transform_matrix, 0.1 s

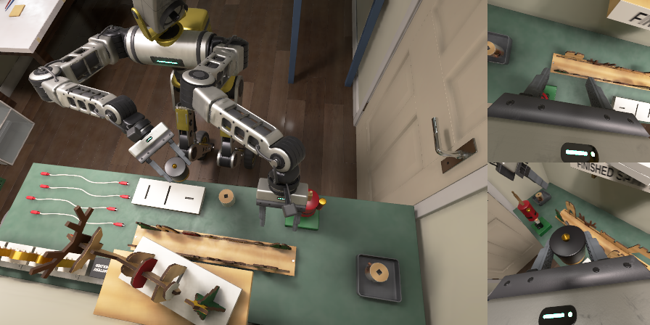R 490 174 292, 43 71 -55, 85 -52 0, 56. L 567 463 261, 50 3 -87, 6 -100 0, 70. Base. Camera 707 476 941, -38 -18 -91, -23 97 -10
right matrix: 0.286 0.855 0.432 0.490 0.470 -0.519 0.714 0.174 0.835 -0.001 -0.550 0.292; gripper: 0.056
left matrix: 0.866 0.063 0.496 0.567 0.055 -0.998 0.032 0.463 0.497 0.000 -0.868 0.261; gripper: 0.070
base: 0.000 0.000 0.000

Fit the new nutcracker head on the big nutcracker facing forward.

right matrix: 0.284 0.856 0.433 0.489 0.470 -0.518 0.715 0.175 0.836 0.000 -0.549 0.293; gripper: 0.042
left matrix: 0.865 0.063 0.497 0.566 0.055 -0.998 0.031 0.464 0.498 0.001 -0.867 0.262
base: -0.041 0.002 -0.116
